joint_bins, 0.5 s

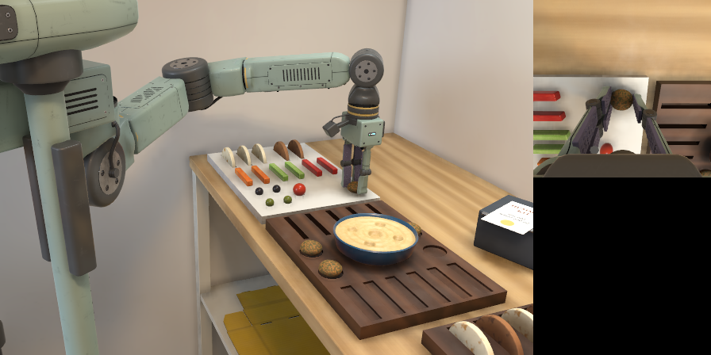R joints -21 99 85 83 82 96 149, 766 -203 43, 0 0 -100, -52 -85 0, 34. Torso joints 618. Base. Camera -270 -729 517, 74 55 -38, 60 -80 2

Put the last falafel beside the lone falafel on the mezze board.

138 137 122 126 120 136 118 68 128 128 128 128
